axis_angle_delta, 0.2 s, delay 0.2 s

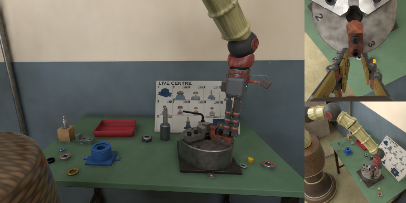R 549 -508 901, 0 0 -100, 93 -37 0, 26. Base. Camera -81 -373 1168, 93 22 -28, 23 -97 -1

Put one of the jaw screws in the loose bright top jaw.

position: 0.0 0.1 -0.8; rotation: -0.52 -0.86 -0.05 0.1
base: 0.0 0.0 0.0
